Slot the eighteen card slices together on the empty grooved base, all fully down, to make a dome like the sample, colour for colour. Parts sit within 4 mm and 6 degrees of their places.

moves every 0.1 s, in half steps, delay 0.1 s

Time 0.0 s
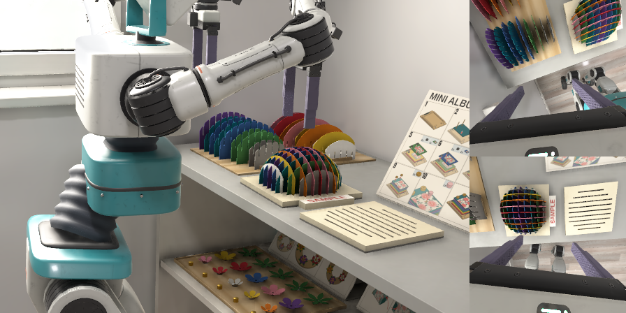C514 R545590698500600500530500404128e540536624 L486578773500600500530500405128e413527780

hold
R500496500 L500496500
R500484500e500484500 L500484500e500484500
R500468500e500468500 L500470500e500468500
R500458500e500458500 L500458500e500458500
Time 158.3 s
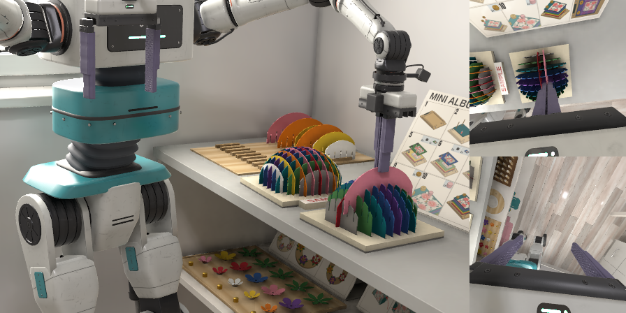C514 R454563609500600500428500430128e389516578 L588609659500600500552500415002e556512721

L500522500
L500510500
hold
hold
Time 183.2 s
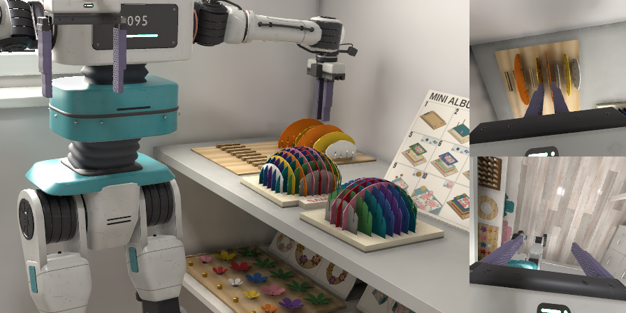C514 R437563607500600500417500444128e367516588 L574615827500600500549500413020e562544753

L506526497500502500500
L503518497
L500510500
hold
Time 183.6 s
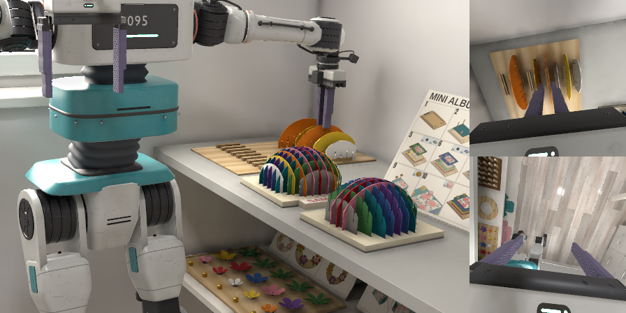C514 R437563607500600500417500444128e367516588 L575620826500600500548500412020e562545753

L500500500
hold
L501500499500500500480
hold
L500500500
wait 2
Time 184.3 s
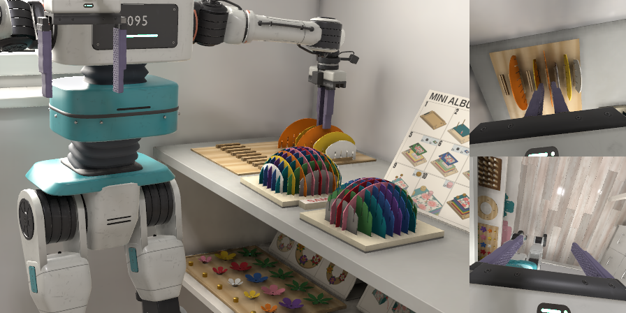C514 R437563607500600500417500444128e367516588 L575620826500600500548500412020e562545753

hold
hold
hold
L500470500
L500438500
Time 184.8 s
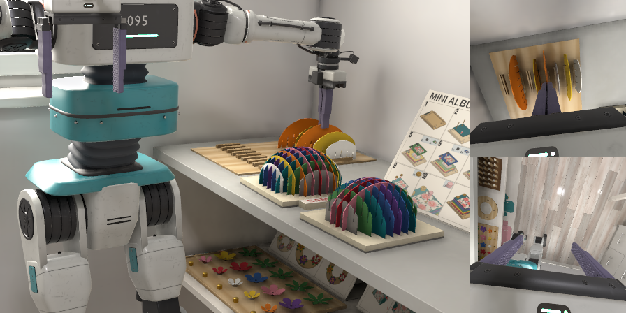C514 R437563607500600500417500444128e367516588 L575619826500600500548500412002e562545753

L500414500
L500400500
L499396501
L499396499
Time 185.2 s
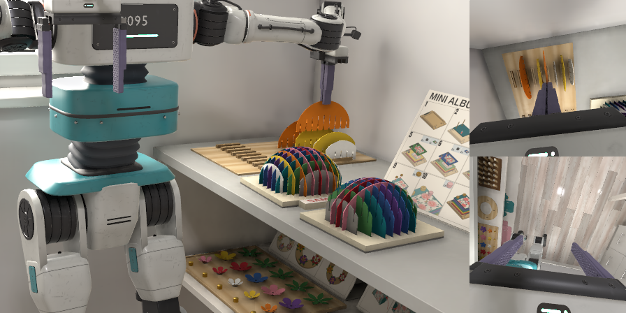C514 R437563607500600500417500444128e367516588 L575599826500600501548501412002e562543753

L502406484
Re501500501 L504420463e505480487
Re501500501 L506438437e517470451
L507456414e522468421
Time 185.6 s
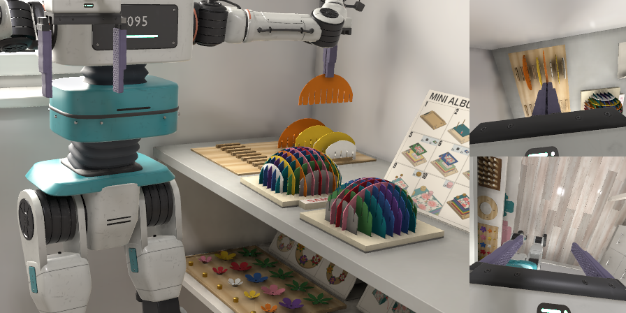C514 R437563607500600500417500444128e367516588 L576580821500600501548501412002e562540753

L509472401e522464400
L511486394e514458386
L509494393499498501500e503450380
L509498393e491448385
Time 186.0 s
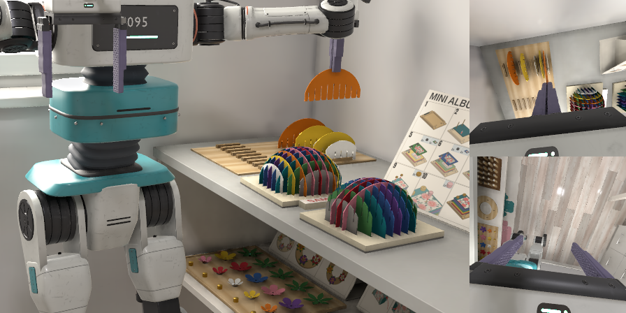C514 R437563607500600500417500444128e367516588 L578574799501600501548500412002e567532731

L511502391e478444386
L511504391e470452391
L509504393e461460397
L508506394e459482404
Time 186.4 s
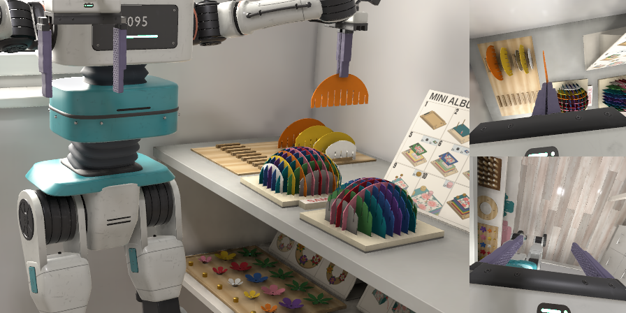C514 R437563607500600500417500444128e367516588 L580575775501600500549500413002e562521706

L511508394499498501500e460506411
L512510396
L511512394
L511512394
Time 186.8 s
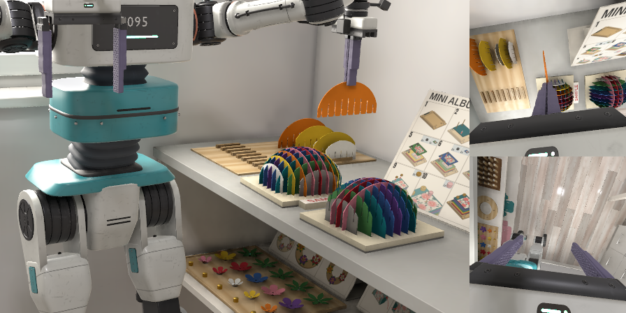C514 R437563607500600500417500444128e367516588 L582577751500600501550500413002e553521685

L511512394
L509514396e444516437
L509514396e438492446
L512512396497498500500e441490454
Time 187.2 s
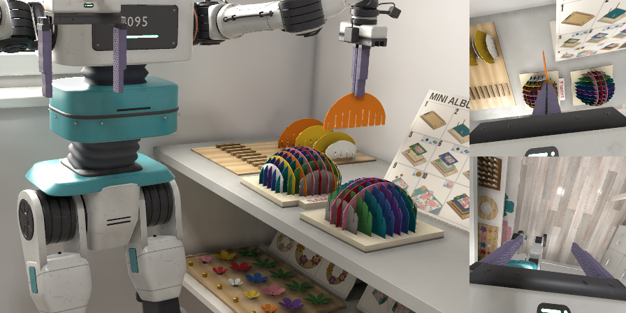C514 R437563607500600500417500444128e367516588 L584580728500600501550501413002e541525670

L512510396e445506459
L511510394e450516464
L511512394500500500500e451514469
L511512394
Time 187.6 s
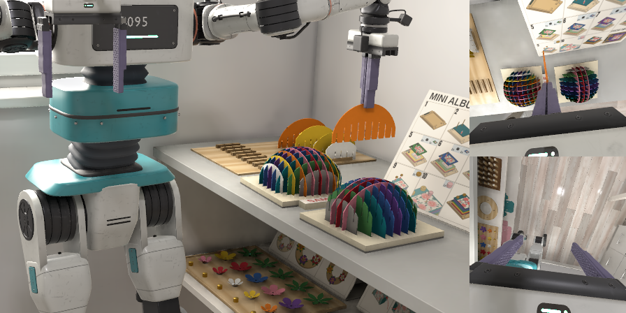C514 R437563607500600500417500444128e367516588 L586582704500600500551500414002e528526660

L512512396
L510512397
L511512394497498500500
L511512394
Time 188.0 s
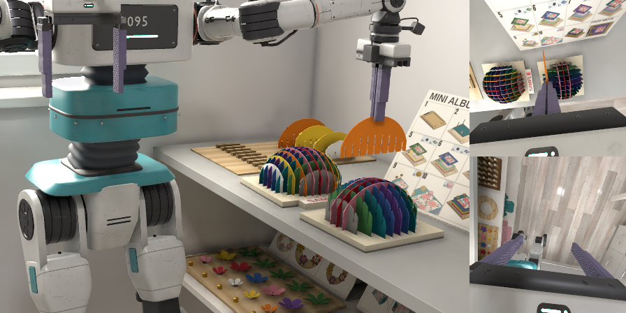C514 R437563607500600500417500444128e367516588 L588585680500600501551501414002e519530655

L510512397
L512512404e492502497
L510508425e497496500
L506504448
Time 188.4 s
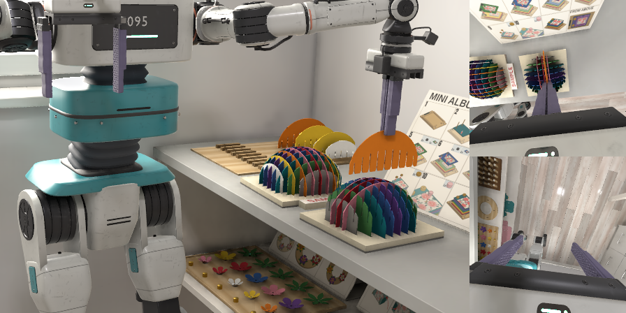C514 R437563607500600500417500444128e367516588 L590588658499600501551501414002e516532654

L504502475
hold
hold
hold
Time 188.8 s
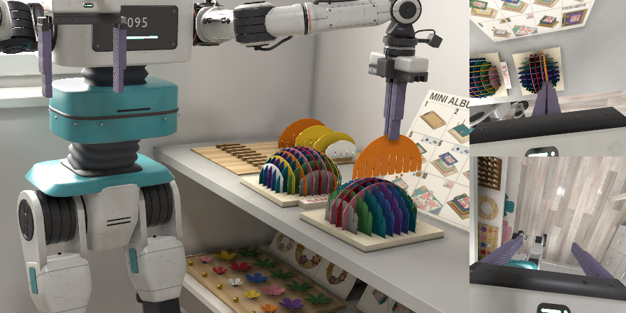C514 R437563607500600500417500444128e367516588 L590589654500600500551500414002e516532654

L500518500
L500540500
L500552500
L500554500
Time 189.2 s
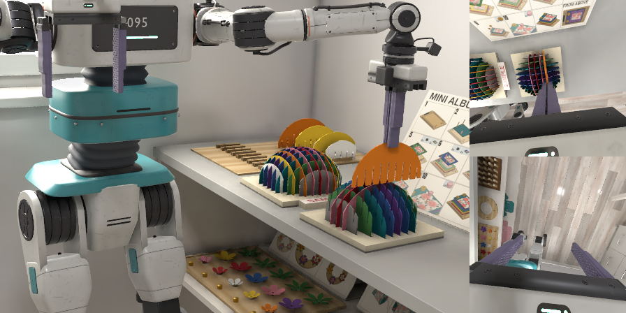C514 R437563607500600500417500444128e367516588 L590594654500600500551500414002e516534654

L501554501
L500554500
L500550500
L500544500
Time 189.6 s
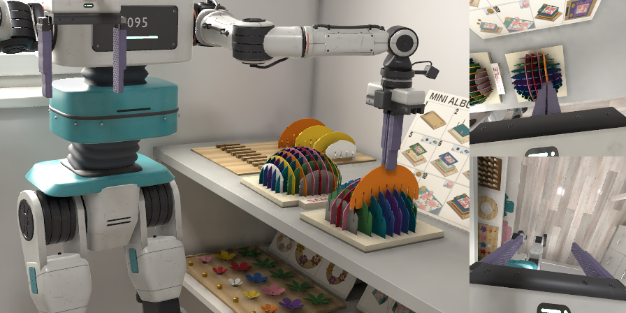C514 R437563607500600500417500444128e367516588 L590606654500600500551500414002e516540654

L500536500
L500526500e494506500
hold
L500502500
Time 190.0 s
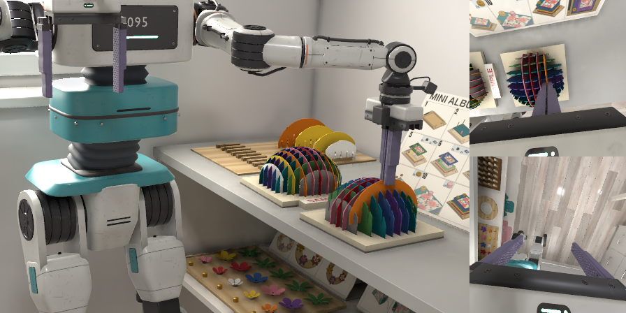C514 R437563607500600500417500444128e367516588 L590614654500600500551500414002e515544654

hold
hold
L500500500501500499510
L500498500501500499508
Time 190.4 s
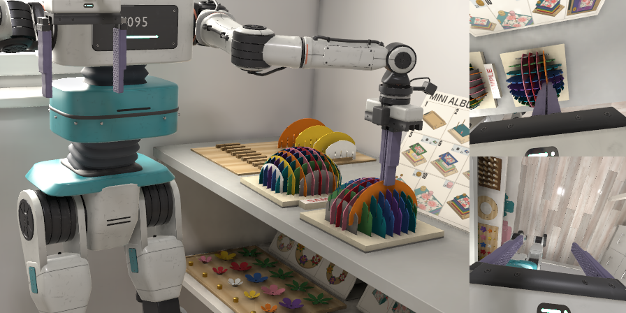C514 R437563607500600500417500444128e367516588 L590614654500600500551500414002e515544654

L500498500500500500500
hold
hold
hold
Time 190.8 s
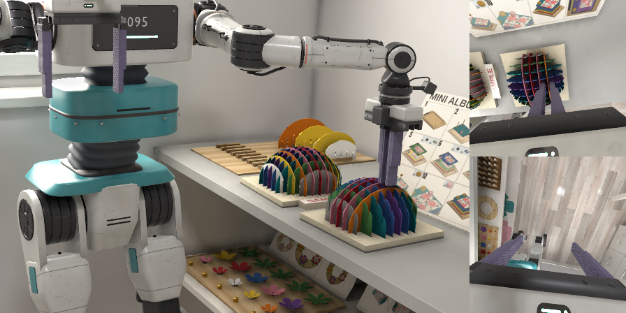C514 R437563607500600500417500444128e367516588 L590614654500600500551500414009e515544654

hold
hold
L500478503
L498456513500500500511
L493462542
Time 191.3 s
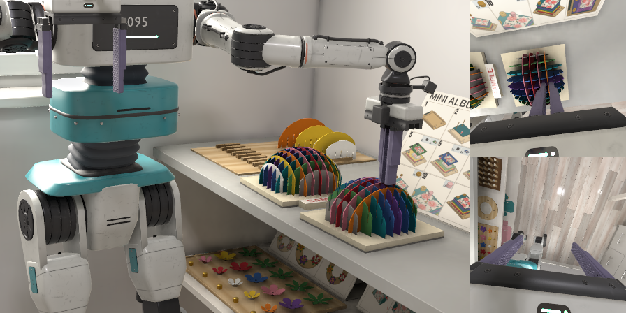C514 R437563607500600500417500444128e367516588 L590612654500600500551500414009e515543654

L489482573
L486494593
L484500603e508498503
L484500608e517498506
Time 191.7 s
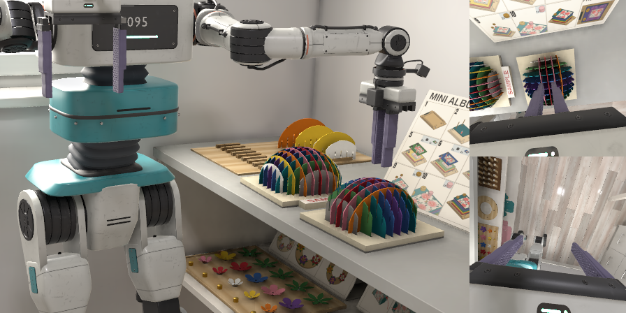C514 R437563607500600500417500444128e367516588 L588606668501600499551499414020e515541653

L484500608e525498509
L482502607501502501500
L484500606
L485500607
